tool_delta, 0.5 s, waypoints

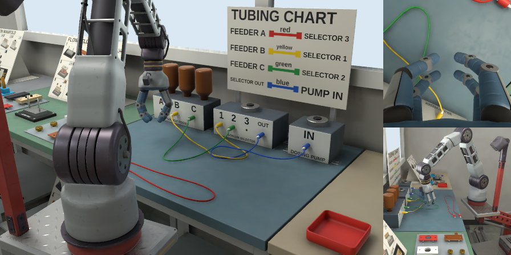R -132 420 1225, -2 98 -19, -99 1 16, 24, tips 18 -20 146, 18 20 147, -18 20 147, -18 -20 147. Base. Camera 512, -1 35 94, 100 3 0

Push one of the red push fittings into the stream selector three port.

R595577527515501421501t500501500i500500500m500500500r500500500 B500500500
